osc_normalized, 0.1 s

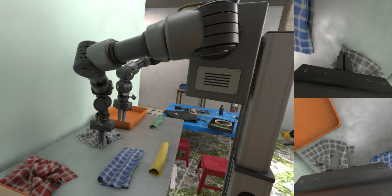R 546 -90 102, 5 -1 -100, -99 10 -5, 22. L 534 97 38, 0 -1 -100, 97 23 0, 2. Base. Camera 34 686 452, 40 -89 -21, -90 -43 8

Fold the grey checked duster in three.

[-0.031, 0.058, -0.038, -0.007, -0.015, -0.063, 0.73, 0.000, 0.000, 0.000, 0.000, 0.000, 0.000, 1.00, 0.000, 0.000, 0.000]
